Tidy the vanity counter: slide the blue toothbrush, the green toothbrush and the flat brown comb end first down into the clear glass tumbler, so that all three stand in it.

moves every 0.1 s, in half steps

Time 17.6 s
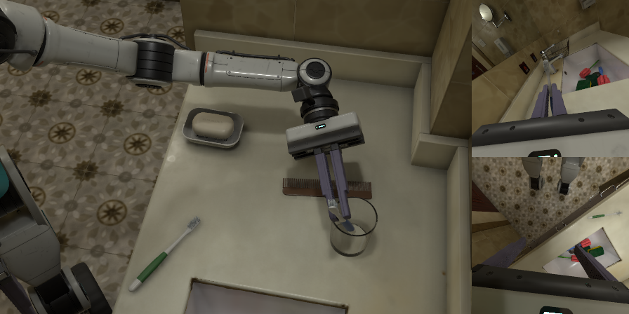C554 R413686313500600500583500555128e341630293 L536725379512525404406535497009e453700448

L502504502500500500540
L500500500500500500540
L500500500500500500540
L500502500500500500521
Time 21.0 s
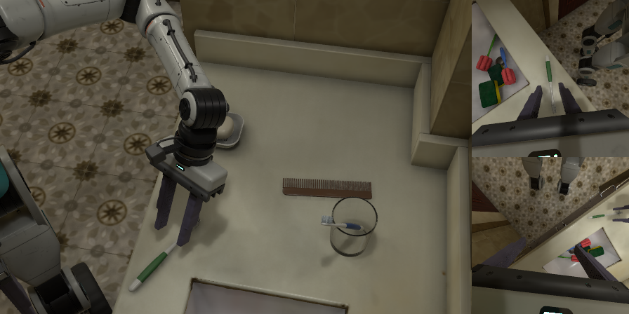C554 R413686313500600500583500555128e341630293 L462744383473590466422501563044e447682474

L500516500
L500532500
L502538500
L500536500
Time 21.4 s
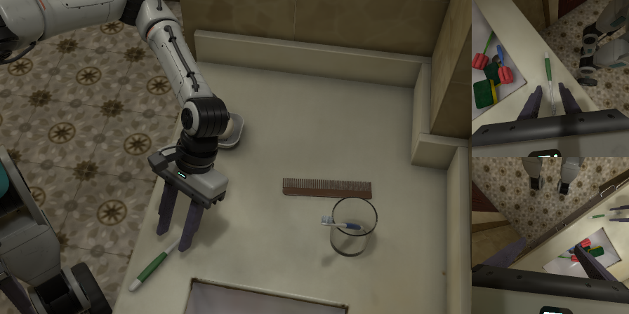C554 R413686313500600500583500555128e341630293 L462750383472590466422500563044e447683473

L500528498
L500518498500500500460
L500508500500500500460
L500504502500500500460
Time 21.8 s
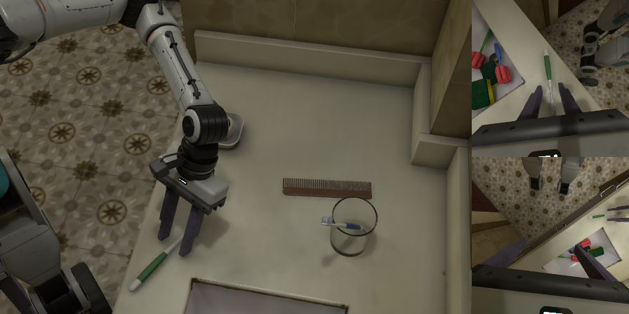C554 R413686313500600500583500555128e341630293 L462754383472590466422500563032e447684473

L500502500500500500460
L504502498500500500479
hold
hold
hold
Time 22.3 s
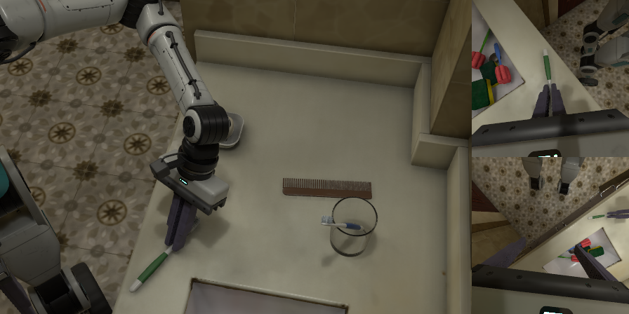C554 R413686313500600500583500555128e341630293 L462754383472590466422500563008e447684472

hold
L504480500504502494500
L510456499507504487500
L522436498509508481500
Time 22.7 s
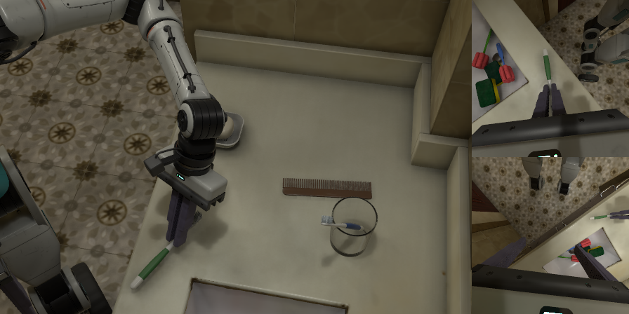C554 R413686313500600500583500555128e341630293 L463748383477592469424503565008e448681472

L534426502511510479500
L548422505510510477500
L561424508510510477500
L569430509512510477500
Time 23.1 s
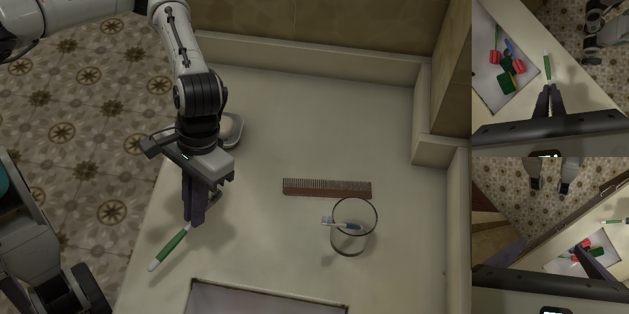C554 R413686313500600500583500555128e341630293 L475731384492597478430510571008e454674470

L575434511512510477500
L581440514510512475500
L585444516508510477500
L587450516510510477500
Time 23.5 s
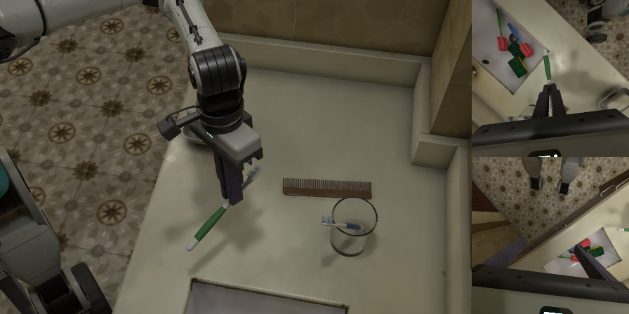C554 R413686313500600500583500555128e341630293 L493718387507599486439516577008e460667466

L591452516510510477500
L591456516510508477500
L593458518510508477500
L595462518510510475500
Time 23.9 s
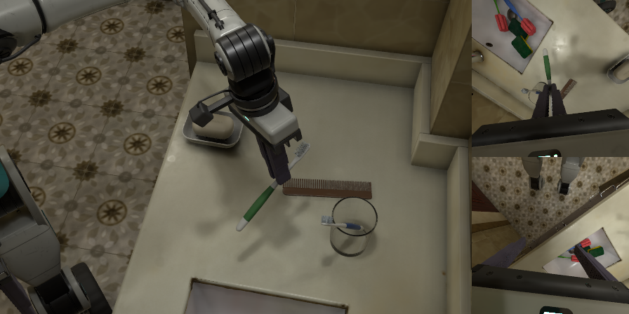C554 R413686313500600500583500555128e341630293 L513708391523597492447519583008e464658462

L595464518510510475500
L597466517512512473500
L597468517512512471500
L593472516512512471500
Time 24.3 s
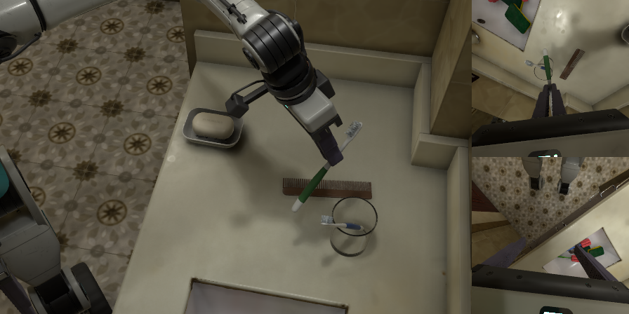C554 R413686313500600500583500555128e341630293 L535701395541591498459521589008e466652459

L587474514512512469500
L575482511514512469500
L559488506514512469500
L536494500512512471500
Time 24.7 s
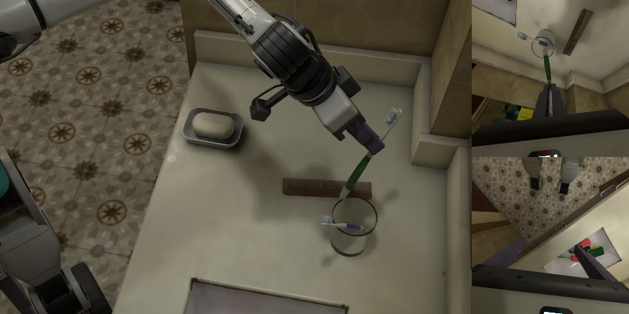C554 R413686313500600500583500555128e341630293 L550697397561579502472519594008e467649457

L518500497510512475500
L506502496509508481500
L498502494505506488500
L496502496504504494500
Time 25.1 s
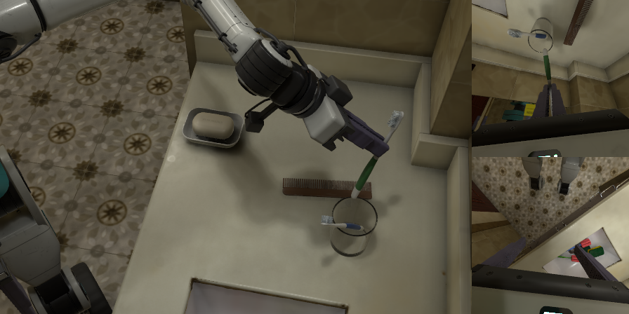C554 R413686313500600500583500555128e341630293 L551698396570571502480517597008e466653459

L498500498
L500500500500500500500
L500500500
hold
hold
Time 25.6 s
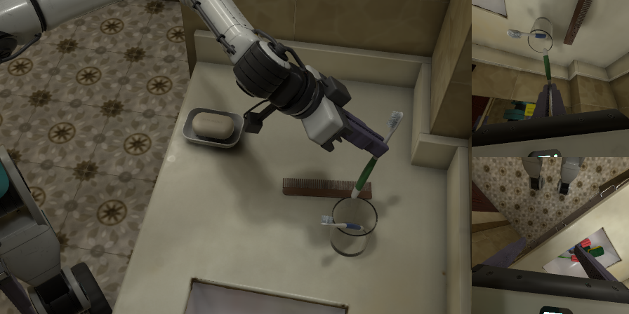C554 R413686313500600500583500555128e341630293 L551697396571571502480516597008e466653459

L498516498
L496536496
L494552494
L492560495
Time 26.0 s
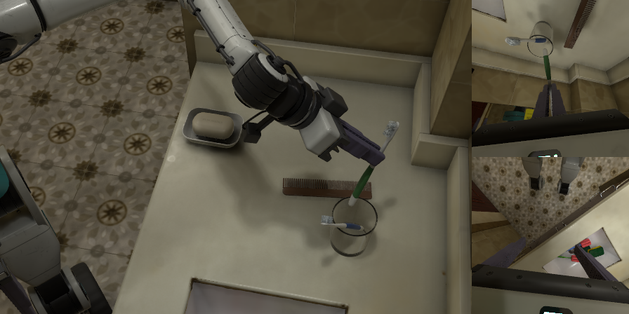C554 R413686313500600500583500555128e341630293 L550704395571571503480516597008e466653459

L490566495
L489568493
L491562493
L494552494e509492487
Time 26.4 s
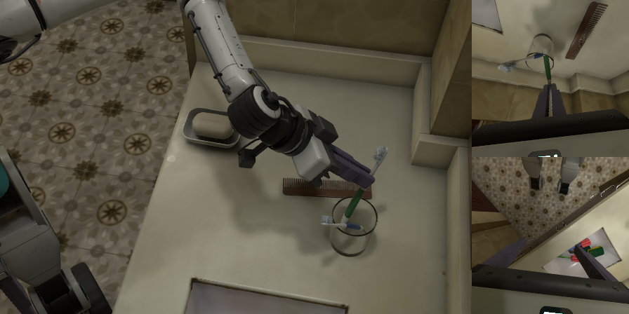C554 R413686313500600500583500555128e341630293 L548717394571570503480516597008e468650456

L496536496
L496524498500500500535
L498512498
hold
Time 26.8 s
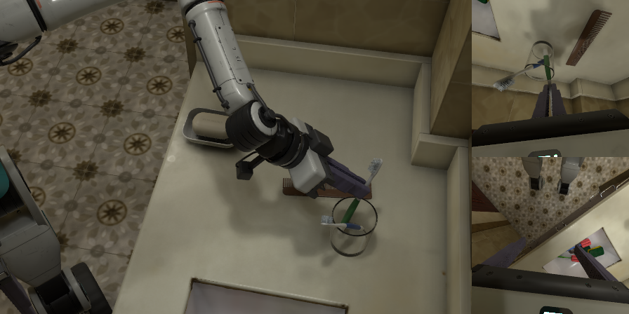C554 R413686313500600500583500555128e341630293 L547725393571570503480516597008e469649454

hold
hold
hold
hold
hold
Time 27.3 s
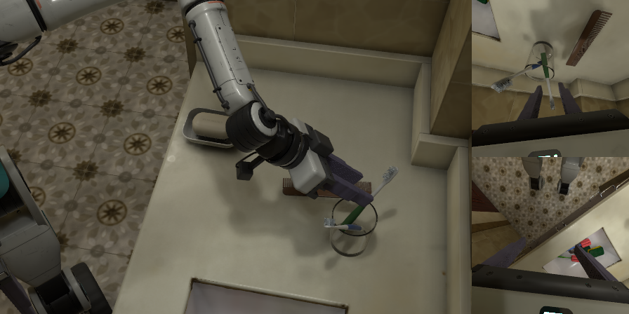C554 R413686313500600500583500555128e341630293 L547725393571570503480516597043e469649454

L480498501500504504500
L456494505503506508500
L439494514505510510500e471554550
L432498525507514514529e458568557
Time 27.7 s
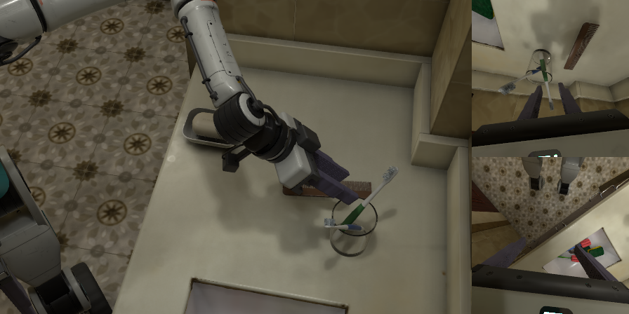C554 R413686313500600500583500555128e341630293 L539724394567574500484514598043e465657461

L437510546509516517500
L448522560509518519500
L464540565509518521500
L480556562509516521500
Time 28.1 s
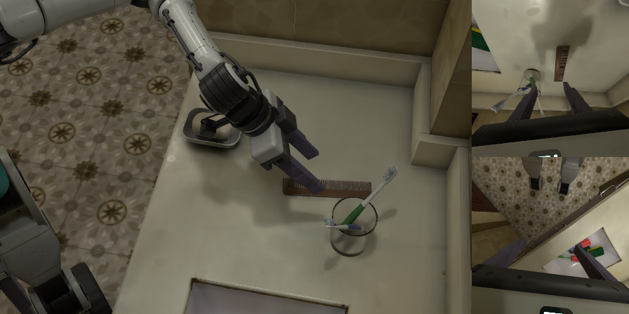C554 R413686313500600500583500555128e341630293 L527728406556583497496506600072e452672473

L493564549509516519500
L498562534507514516500
L499552520505510512500e504494498
L501538508505506508500e510488495
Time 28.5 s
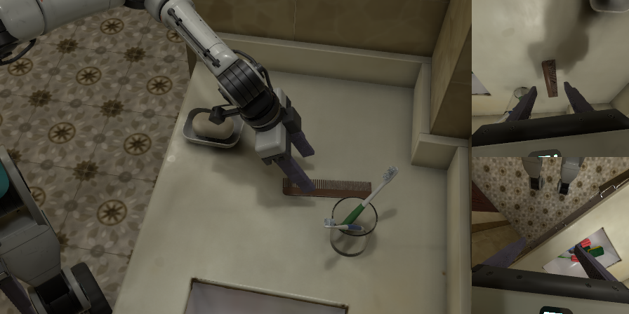C554 R413686313500600500583500555128e341630293 L526741414545589496506501600072e449674475

L500522500e510488495
L500510500e504496498
L500502500
hold
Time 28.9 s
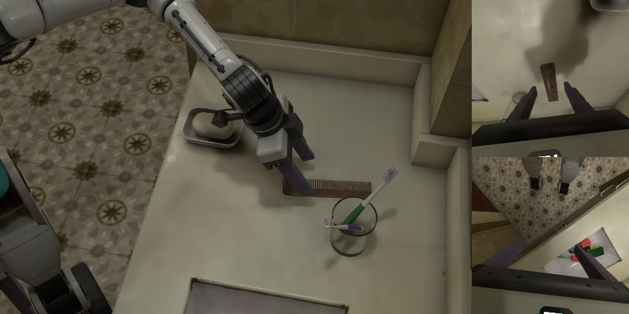C554 R413686313500600500583500555128e341630293 L526744414544590497507500600072e450673474

hold
L500516500
L500532500
L500538500
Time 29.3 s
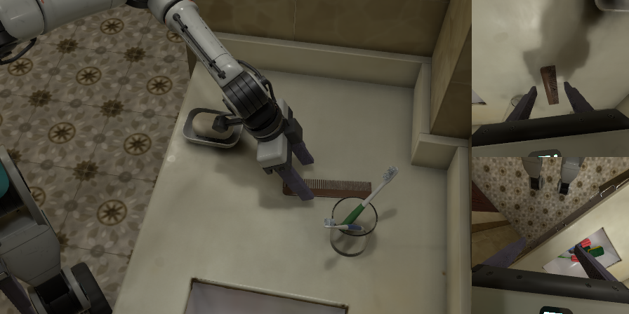C554 R413686313500600500583500555128e341630293 L526749414544590497507500600072e451673474

L500536500
L500528500
L500518502500500500460
L500508500
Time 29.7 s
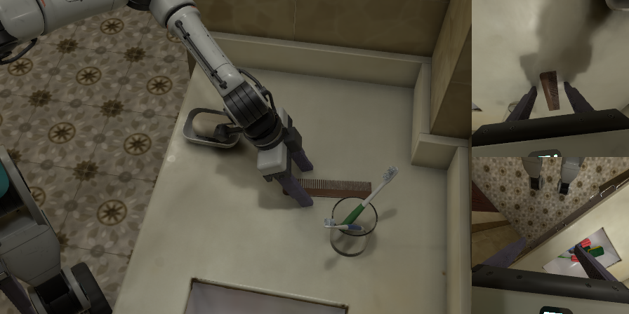C554 R413686313500600500583500555128e341630293 L526754414544590497507500600071e452673473

L500504500
hold
hold
hold
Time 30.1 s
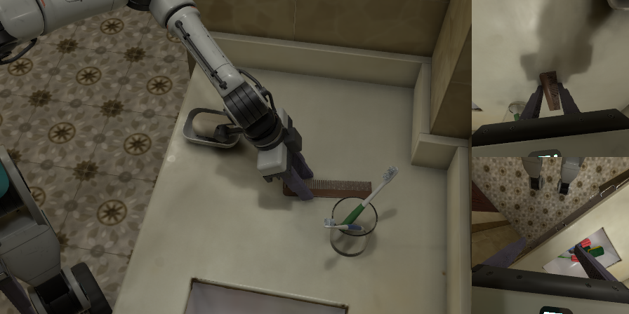C554 R413686313500600500583500555128e341630293 L527754414544590497507500600039e452673473

hold
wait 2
L498486494494494504490
L497466488488488507500
L500448478485484509500
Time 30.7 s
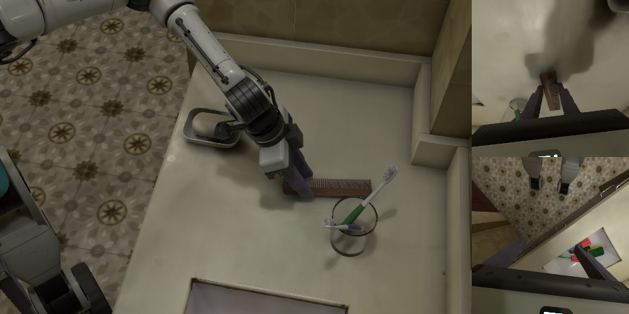C554 R413686313500600500583500555128e341630293 L526751413542591495503504600039e451674473

L498440474481478511500
L500436472479476513500e508498493
L498436472477476514500e510494493
L500436472477474514500e510492493
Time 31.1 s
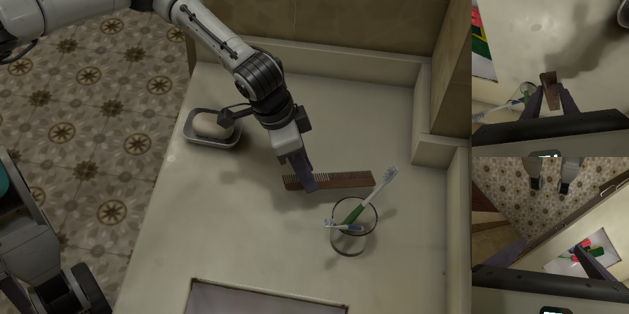C554 R413686313500600500583500555128e341630293 L526739408535593488487517598039e452674472

L500440472477474514500
L500442470477476514500
L500444472477476514500
L500446472477474514500
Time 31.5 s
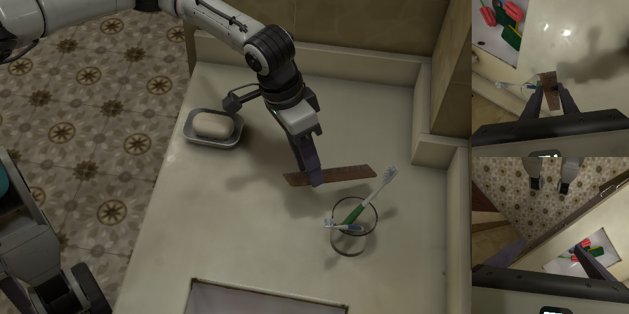C554 R413686313500600500583500555128e341630293 L526724401528593476464533587039e455673470

L502448472477474512500
L502452474479476511500
L502454474477476514500
L504456474477474514500
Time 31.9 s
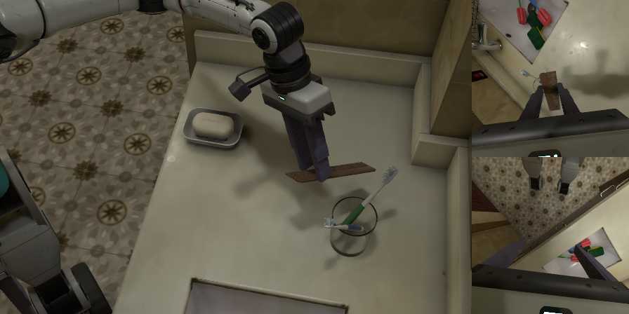C554 R413686313500600500583500555128e341630293 L526715396525591467447541574039e457672468

L506458476477474514500
L506462478477476514500
L506464478477476512500e504494498
L508466477477474512500
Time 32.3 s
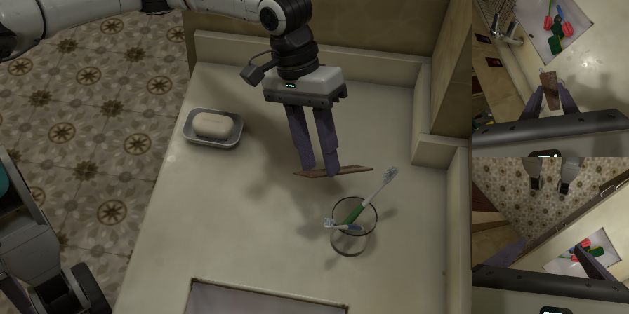C554 R413686313500600500583500555128e341630293 L527705390523587456429546554039e458671467

L509468479477474514500
L511472481477476514500
L511476483477476512500
L513476483477474512500
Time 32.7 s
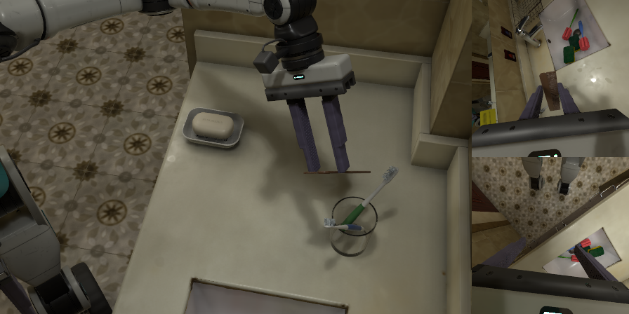C554 R413686313500600500583500555128e341630293 L530698386525580445415545528039e458672466

L513478485477474514500
L515482487477476514500
L517484489477476514500
L517486489477474512500
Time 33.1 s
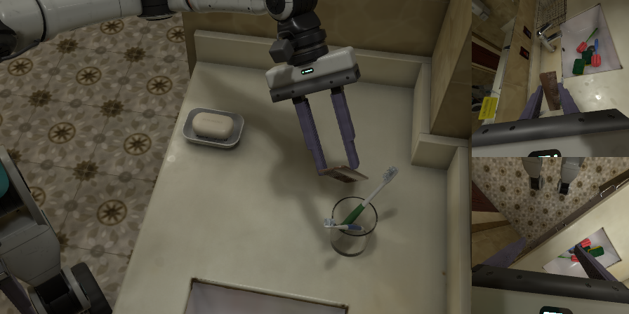C554 R413686313500600500583500555128e341630293 L533694383528572436408539503039e458674466

L517490491477474512500
L519492491477476514500
L522496493477476514500
L524498494477474512500
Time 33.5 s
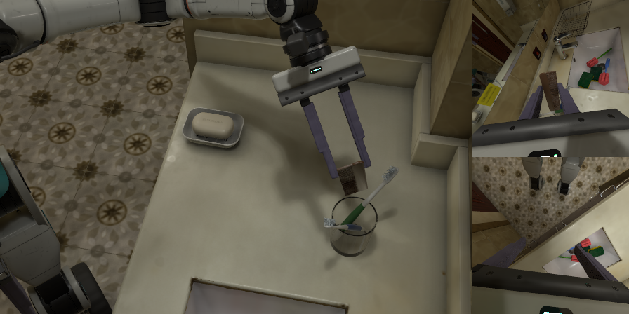C554 R413686313500600500583500555128e341630293 L537692381533564431406529482039e456679465

L524500494477474512500e492514503
L524502496477474514500
L526504498477476514500
L526506498479478511500
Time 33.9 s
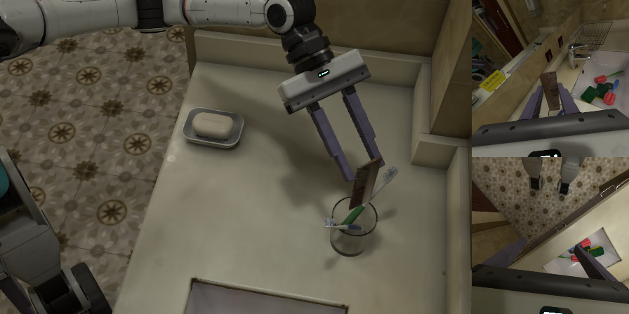C554 R413686313500600500583500555128e341630293 L543692380542554427410512458039e454682465

L524506498483480509500
L518506499486484507500
L514504501490488507500
L508502501494492504500
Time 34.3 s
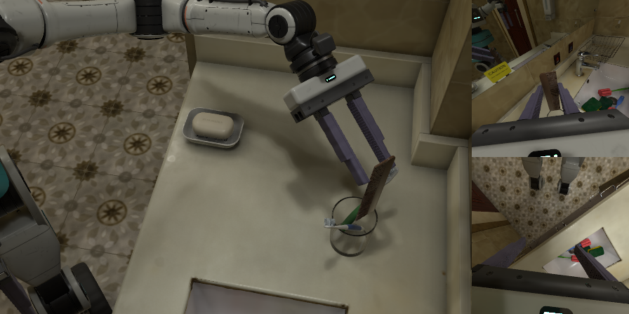C554 R413686313500600500583500555128e341630293 L547694380547549427416501446039e453685465

hold
hold
L500500500
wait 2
L500518500
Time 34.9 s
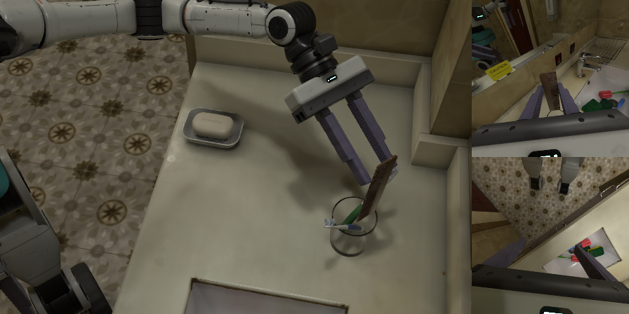C554 R413686313500600500583500555128e341630293 L547694380548549427417500445039e453685464

L500536500
L500550500
L500558502
L498566502
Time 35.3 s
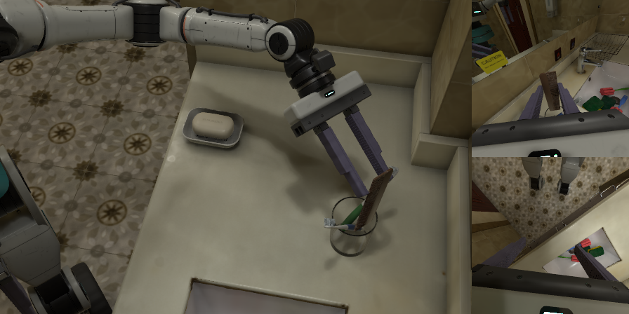C554 R413686313500600500583500555128e341630293 L547704380548549427417500445039e451690464

L498568502
L500562502e488520497
L498552500
L498536500
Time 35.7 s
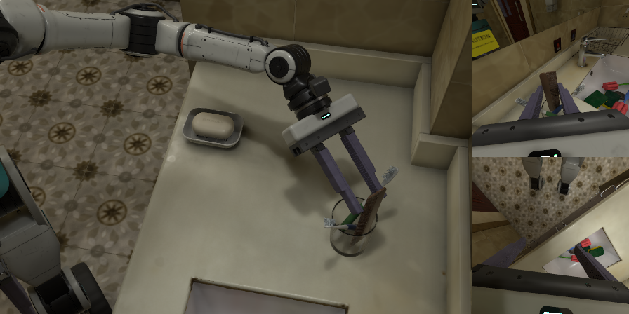C554 R413686313500600500583500555128e341630293 L547717380548549427417500445039e448695463

L500524500500500500513
L500512500
hold
L500502502
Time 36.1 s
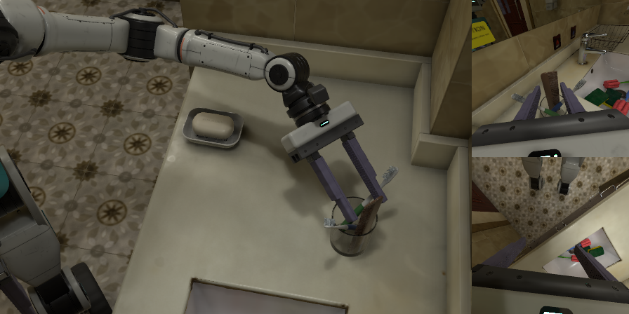C554 R413686313500600500583500555128e341630293 L547721380548549427417500445052e447696462

hold
hold
hold
L489494517
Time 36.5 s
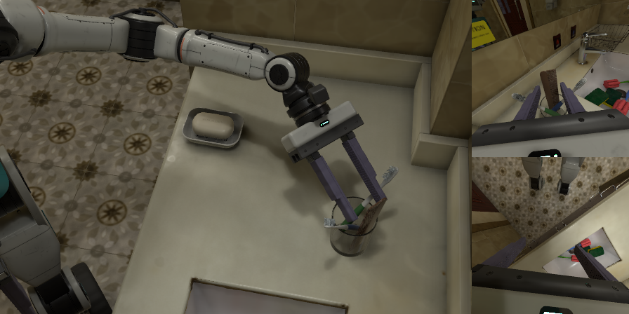C554 R413686313500600500583500555128e341630293 L547721380548549427417500445052e447696462

L476488536
L465478550
L462470557500500500540
L460462561500500500540
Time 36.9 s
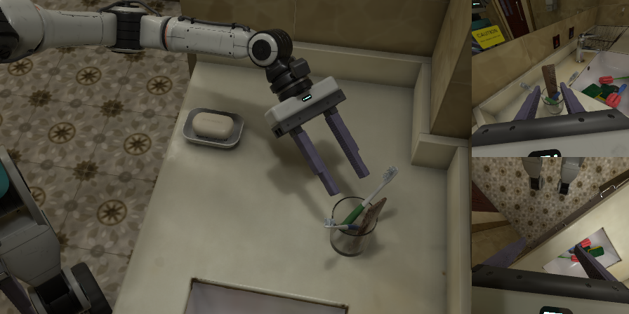C554 R413686313500600500583500555128e341630293 L540716390548549427417500445052e440697469

L458456561500500500540
L462454555500500500540e464492531
L467456548498502502540
L475464538498502502540
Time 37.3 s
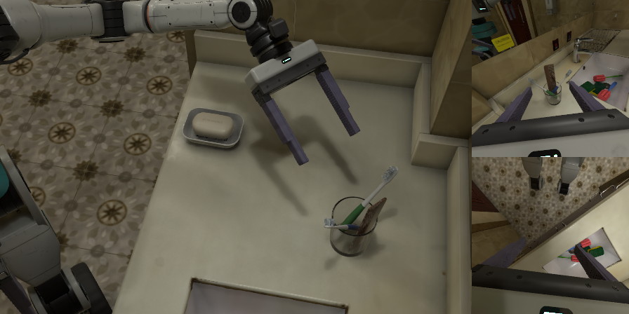C554 R413686313500600500583500555128e341630293 L531706404548549427417500445108e432696475

L484474525500500500530
L493486511
L498496502
L500500500
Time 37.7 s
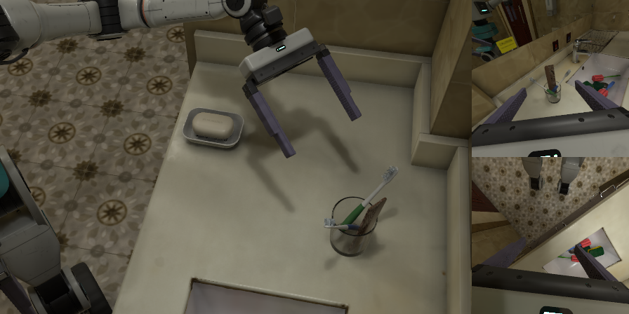C554 R413686313500600500583500555128e341630293 L530703406548549427417500445127e430696476

hold
hold
hold
hold
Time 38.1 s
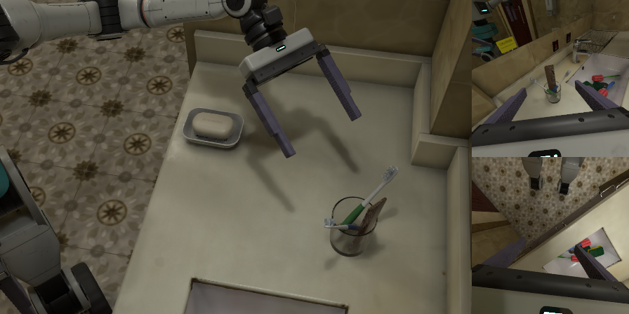C554 R413686313500600500583500555128e341630293 L530703406548549427417500445127e430696476

hold
hold
hold
hold
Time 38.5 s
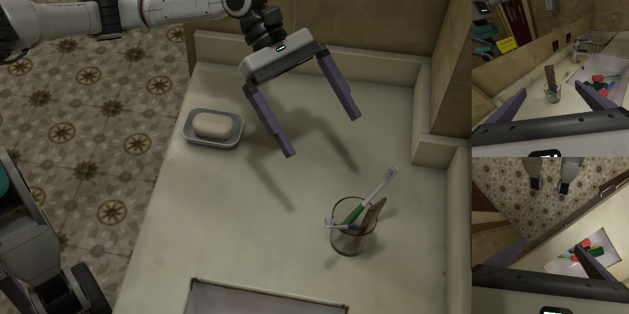C554 R413686313500600500583500555128e341630293 L530703406548549427417500445127e430696476

done
